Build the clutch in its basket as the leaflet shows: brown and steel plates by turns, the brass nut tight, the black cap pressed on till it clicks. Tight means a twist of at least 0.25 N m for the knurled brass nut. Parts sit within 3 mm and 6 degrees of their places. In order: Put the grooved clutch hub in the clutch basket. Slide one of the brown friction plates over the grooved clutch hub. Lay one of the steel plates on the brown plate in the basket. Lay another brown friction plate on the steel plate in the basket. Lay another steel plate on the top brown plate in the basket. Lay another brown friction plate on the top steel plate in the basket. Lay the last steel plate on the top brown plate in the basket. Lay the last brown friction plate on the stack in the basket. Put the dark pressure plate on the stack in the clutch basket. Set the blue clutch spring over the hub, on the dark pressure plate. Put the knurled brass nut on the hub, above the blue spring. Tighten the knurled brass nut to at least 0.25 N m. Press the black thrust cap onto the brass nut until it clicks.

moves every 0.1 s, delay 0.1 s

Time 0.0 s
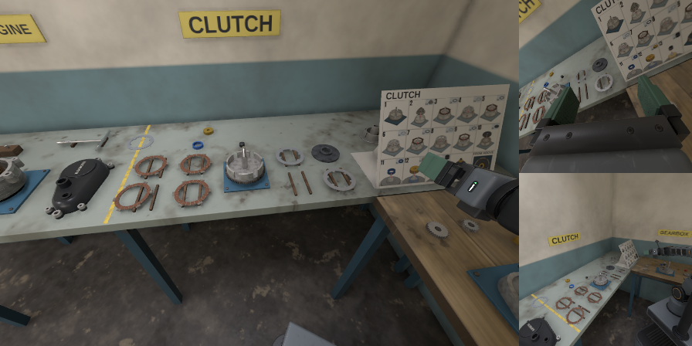C543 R591571332497530595596526495094e534544224 E525543

hold
B500500504
B501500514
B501500530
B502500545
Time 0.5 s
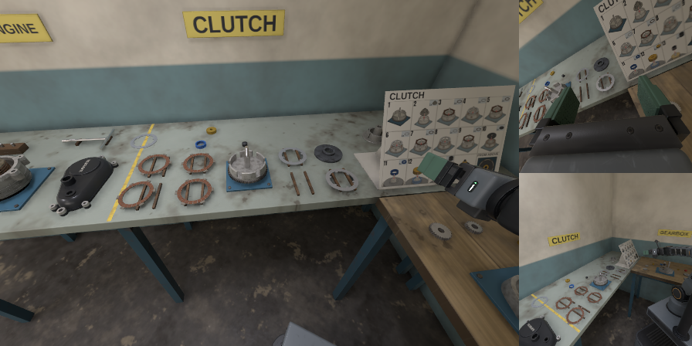C543 R591571332497530595596526495094e534544224 E525543

R499500500 B502500557
R499500501 B503500565
B503500571
B503500575
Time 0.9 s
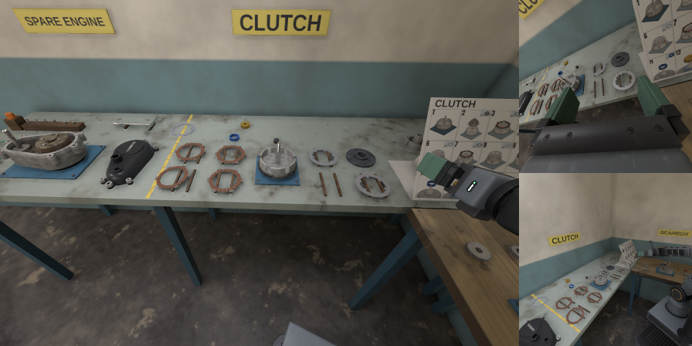C543 R591571332497530595596526495094e534544224 E525543

B503500575
B503500573
B503500567
B503500559
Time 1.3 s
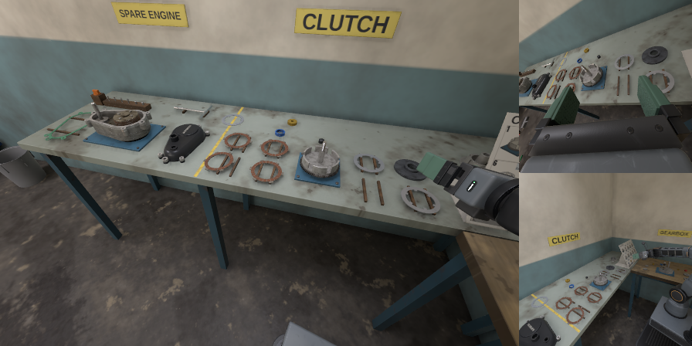C543 R591571332497530595596526495094e534544224 E525543

B502500547
B501500534
B501500519
R501500500 B501500507
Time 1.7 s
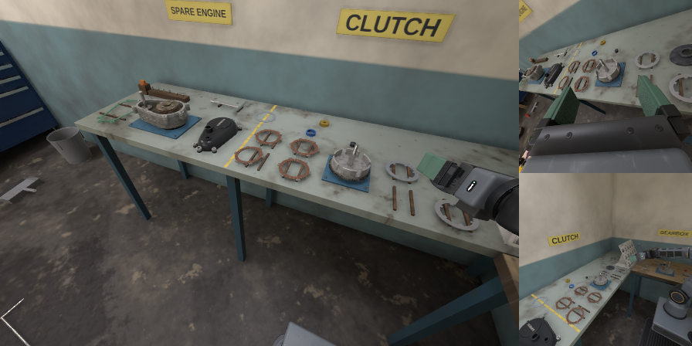C543 R591571332497530595596526495094e534544224 E525543

hold
R501500499 B500500501
B500500504
B500500506
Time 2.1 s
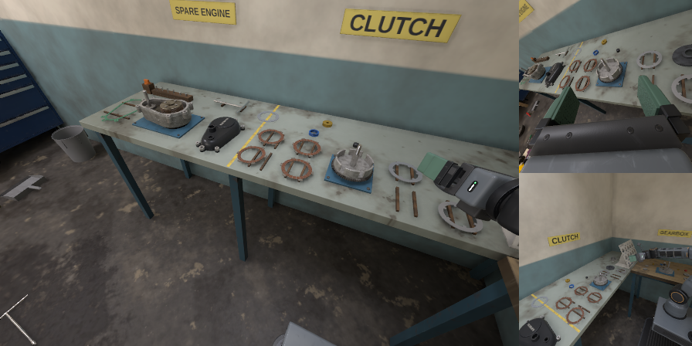C543 R592571332497530595596526495094e534544224 E525543

B500500508
B500500509
B501500511
B501500512
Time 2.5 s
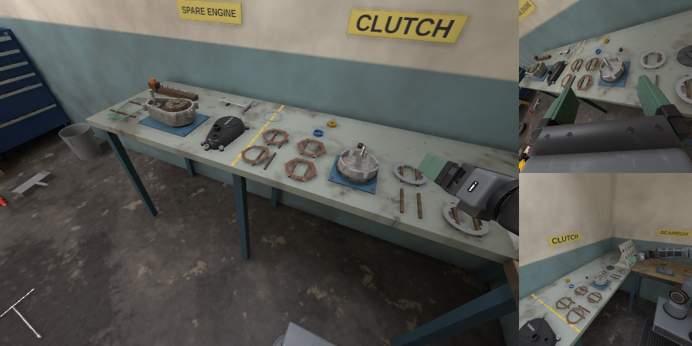C543 R592571332497530595596526495094e534544224 E525543

B501500513
B500500514
B500500515
B501500515
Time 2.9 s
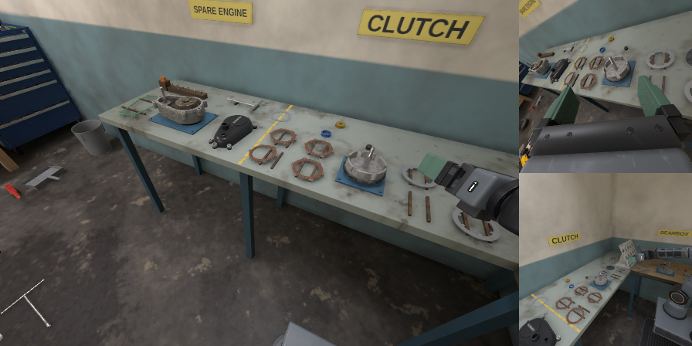C543 R592571332497530595596526495094e534544224 E525543

B501500516
B501500517
B501500518
B501500517
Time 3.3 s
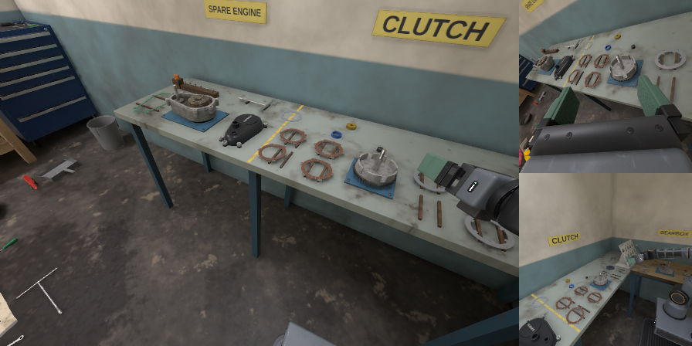C543 R592571332497530595596526495094e534544224 E525543

B500500517
B500500518
B501500519
B501500518
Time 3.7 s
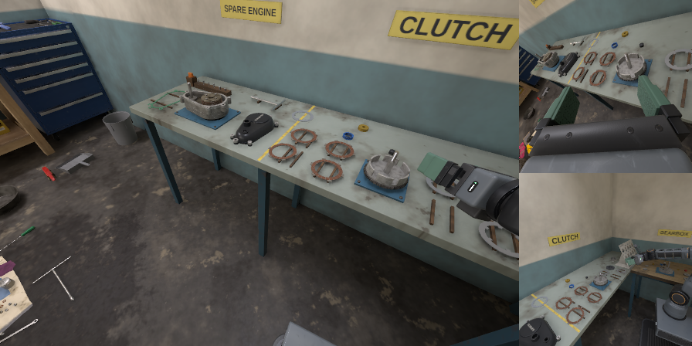C543 R592571332497530595596526495094e534544224 E525543

B501500517
B501500517
B501500517
B500500516
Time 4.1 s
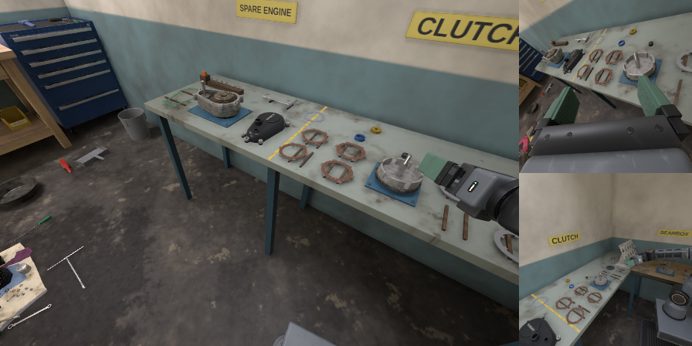C543 R592571332497530595596526495094e534544224 E525543

B500500514
B501500513
B501500513
B501500512
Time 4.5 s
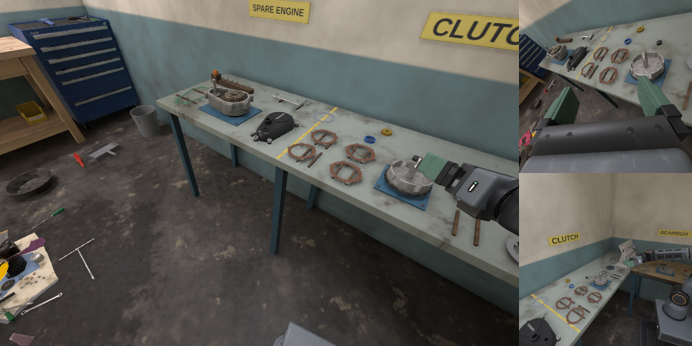C543 R592571332497530595596526495094e534544224 E525543

B500500510
B500500509
B500500508
B501500506
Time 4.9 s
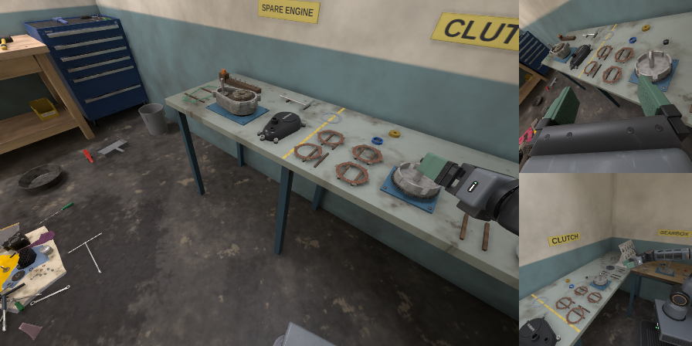C543 R592571332497530595596526495094e534544224 E525543

B500500504
B500500503
hold
hold
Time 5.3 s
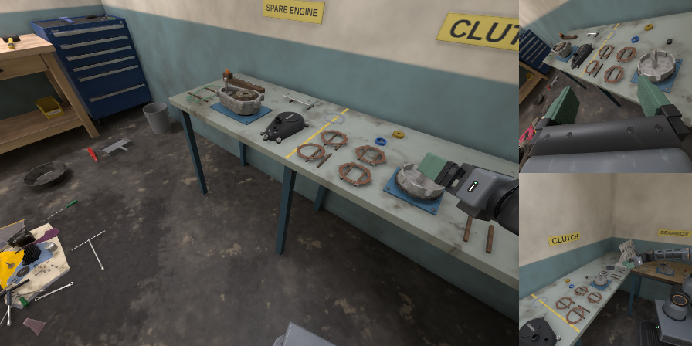C543 R592571332497530595596526495094e534544224 E525543

hold
hold
hold
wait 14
B506500500
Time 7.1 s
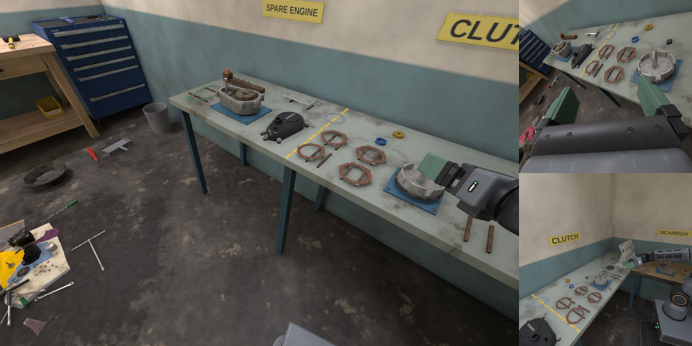C543 R592571332497530595596526495094e534544224 E525543

B520500500
B535500500
B546500500
B549500500
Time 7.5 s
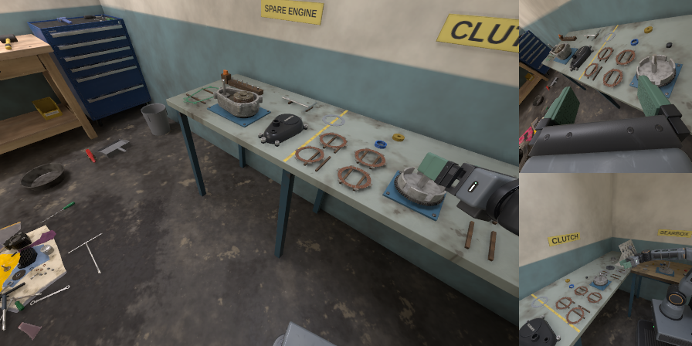C543 R592571332497530595596526495094e536544227 E525543

B544500500
B532500500
B515500500
B505500506
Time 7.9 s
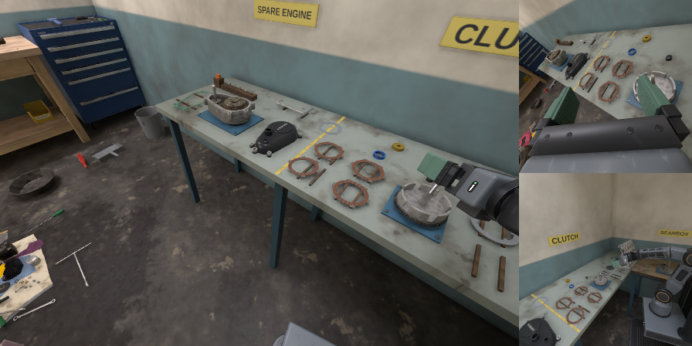C543 R591571332497530595596526495094e534544224 E525543

B505500518
B512500534
B518501547
R499500501 B522501558
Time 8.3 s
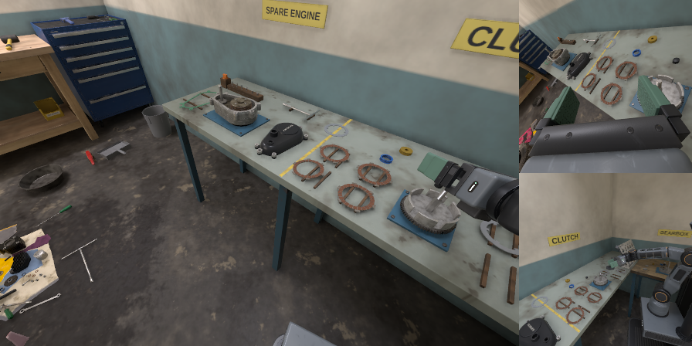C543 R592571332497530595596526495094e535544225 E525543

B524502566
B527502571
B528502574
B529502574
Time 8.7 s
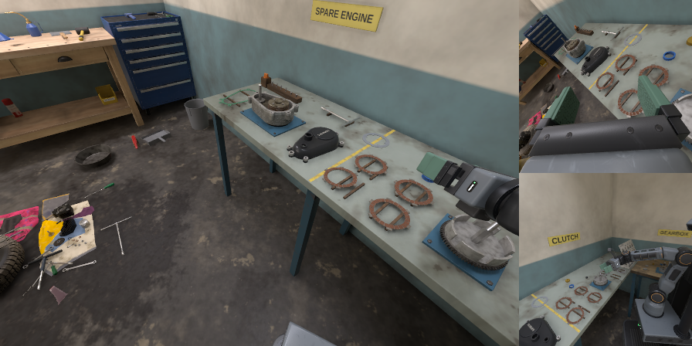C543 R591571332497530595596526495094e535544225 E525543

B528502573
B526502568
B522502559
B518501548
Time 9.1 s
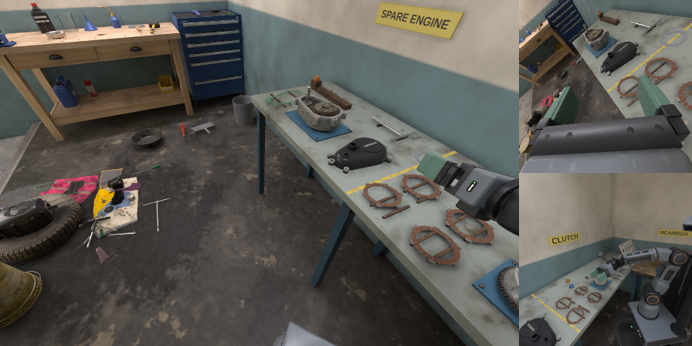C543 R591571332497530595596526495094e535544225 E525543

B514501536
B509501523
B504500509
R501500499 B502500494
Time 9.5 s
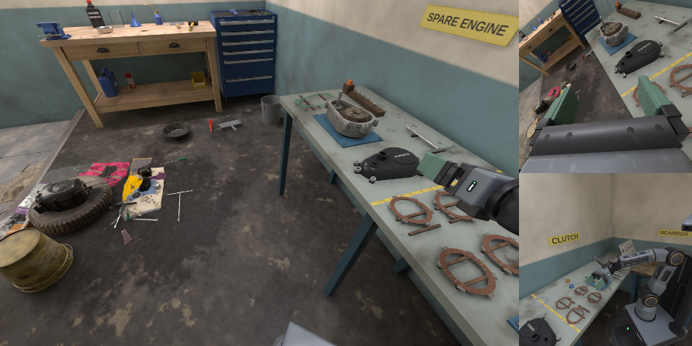C543 R591571332497530595596526495094e534544224 E525543

B504500482
B506500468
R501500500 B509500456
B511500445
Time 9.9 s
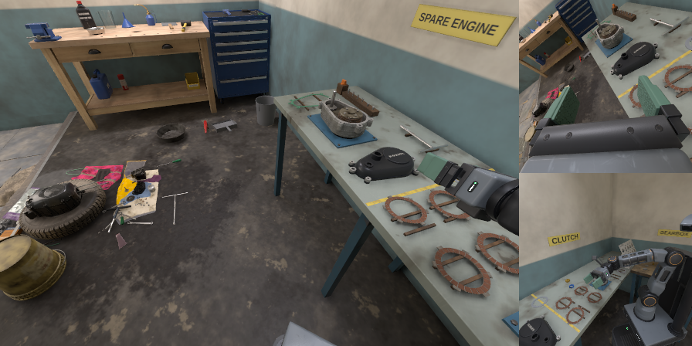C543 R592571332497530595596526495094e535544225 E525543

B513500437
R501500500 B514499430
B515499424
B516499420
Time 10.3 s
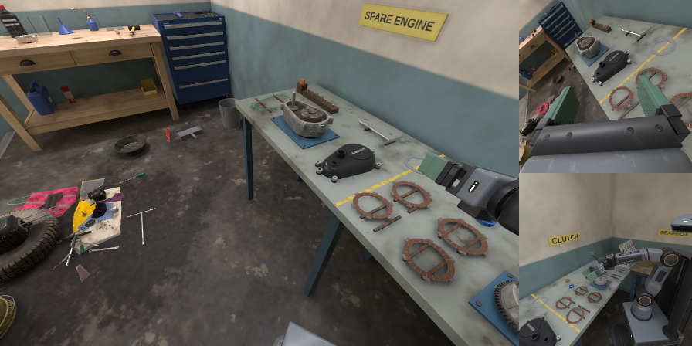C543 R592571331497530595596526495094e535543225 E525543

B517499420
B517499420
B515499425
B514499430
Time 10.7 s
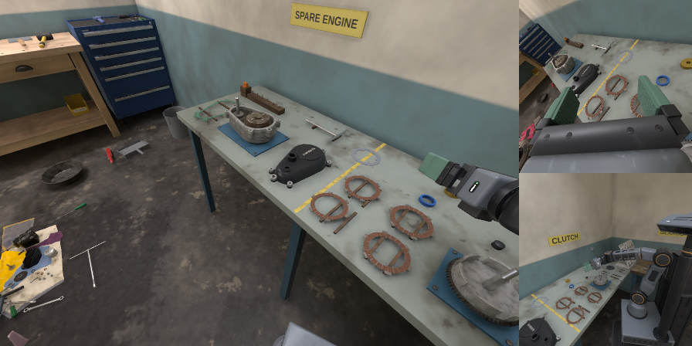C543 R592571331497530595596526495094e535543225 E525543

B513499439
B511500448
B508500460
B505500473
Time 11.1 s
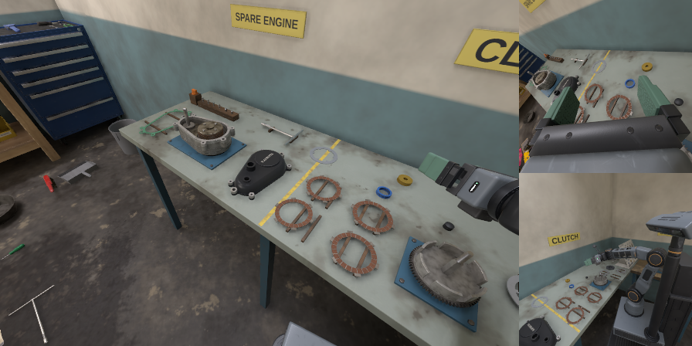C543 R592571331497530595596526495094e534543225 E525543

R499500500 B503500486
hold
R499500500
hold
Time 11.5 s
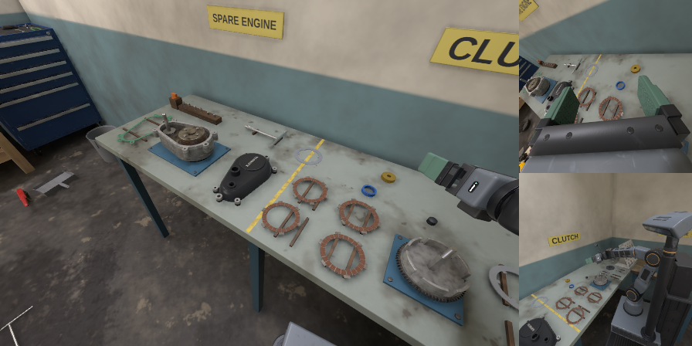C543 R592571332497530595596526495094e534544224 E525543

hold
hold
hold
E492500
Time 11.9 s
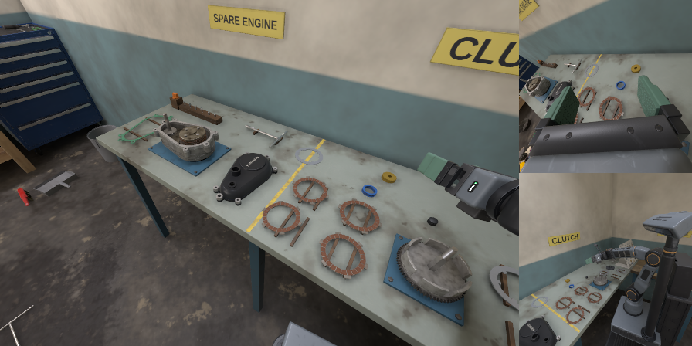C543 R592571332497530595596526495094e534544224 E525543

E470502
E437504
E404505
E380506
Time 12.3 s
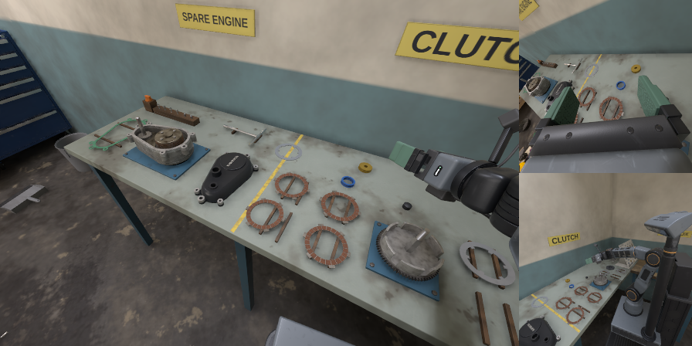C544 R569571349477530593595526515094e535543232 E513544

E371507
E378507
E400506
E435504
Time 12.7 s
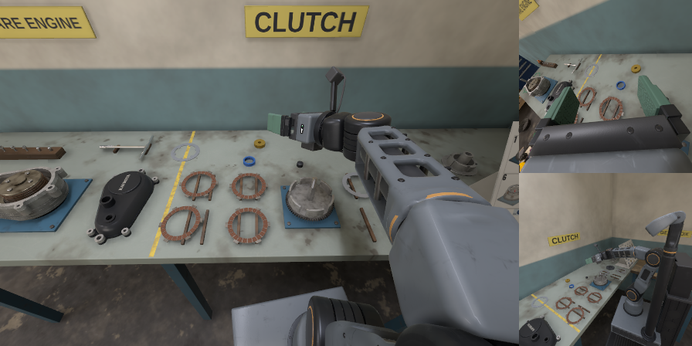C545 R501571367434530569575526561094e530543249 E483545

hold
hold
hold
hold
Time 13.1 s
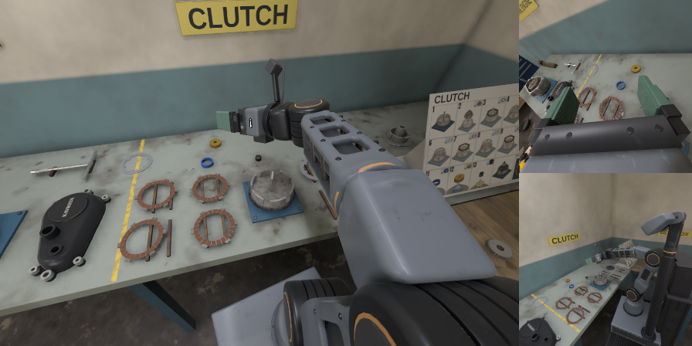C546 R485570367426530561567526569094e528543253 E477546

hold
hold
R505497510501503500500
R510493521503506500500
R517490533504510500500
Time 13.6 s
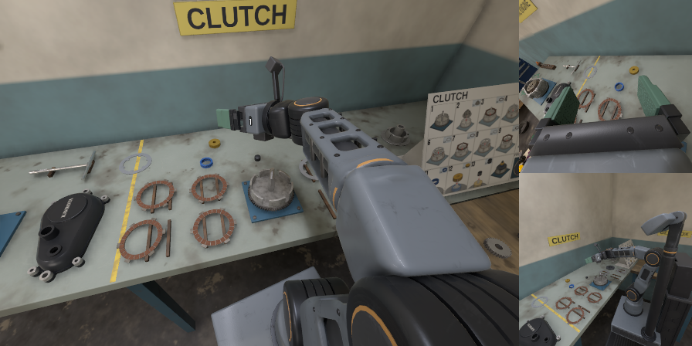C546 R487569371429529564570525567094e527542255 E477546

R523488540505513500500
R529487545505515500500
R533488546505515500460
R535489546505516500460
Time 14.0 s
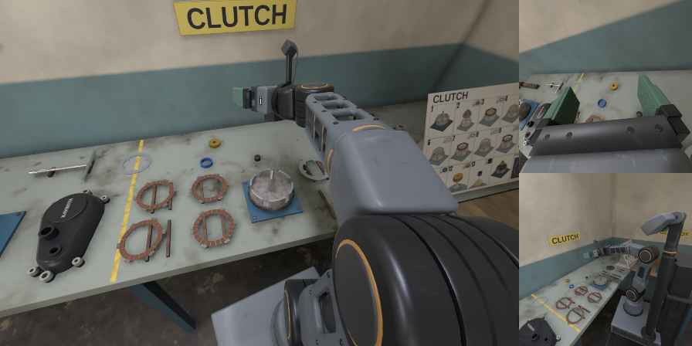C546 R499564389443524579582521553094e526540266 E477546

R537491545505517499460
R540493543504517499500
R542495541503517499463
R545497539503517499500
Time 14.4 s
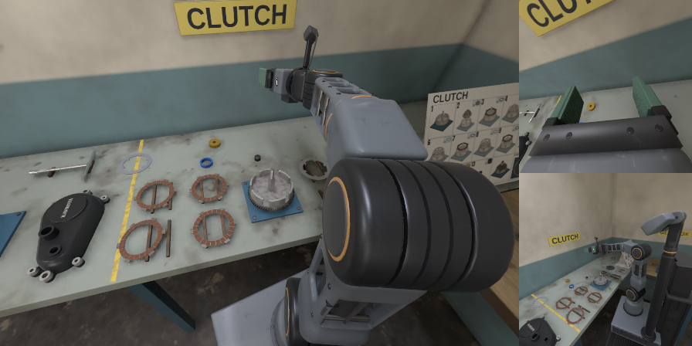C546 R515561408464520591593518533071e526539278 E477546

R546498536502517499500
R548500534501517499500
R549503532501517498500
R551505530500518498500
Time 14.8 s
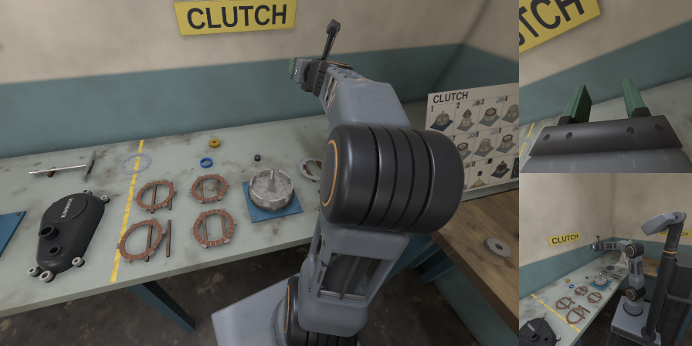C546 R535561422487518598598515510052e529541291 E477546

R552507527500518499500
R553509524499517499500
R554511521498517499500
R554513518497517499500
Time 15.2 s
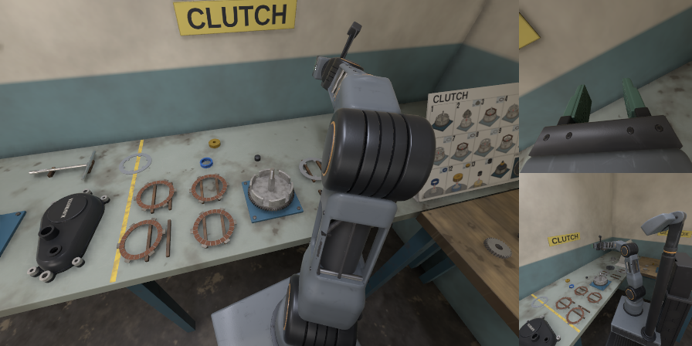C546 R558565433512520597598514485052e532544302 E477546

R554515516497517499500
R555517513496517500500
R555519510496516500500
R554521506495516500500
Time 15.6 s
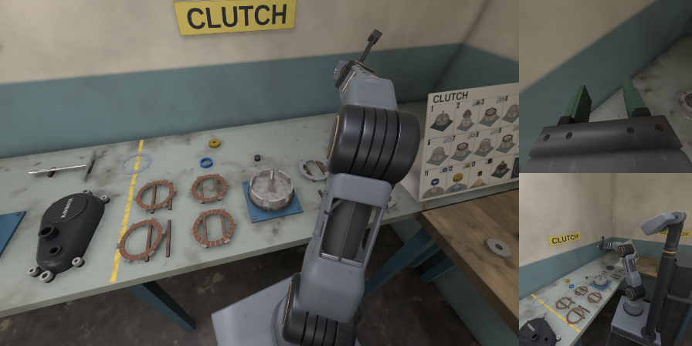C546 R581573439535525590592512461052e538550313 E477546

R553524504494516501500
R552526501494516502500
R552528498494515502500
R550529495493514502500
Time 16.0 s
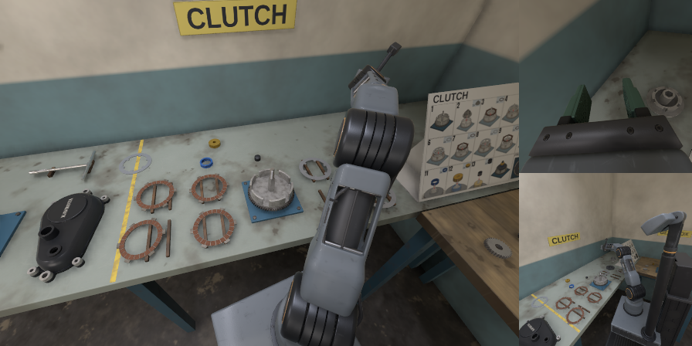C546 R603584439553534578580510441052e545557322 E477546

R548531493492514502500
R546533490492514503500
R544535488492514504500
R539533486493513504500
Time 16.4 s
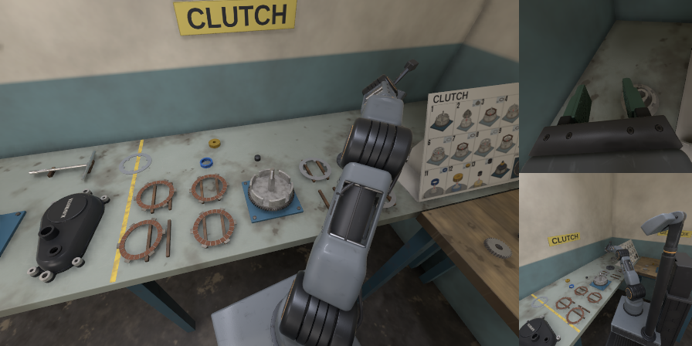C546 R623598435566545561566505425052e553567329 E477546

R533531486493511504500
R526524488494508503500
R518518491496506503500
R510511494498503502500
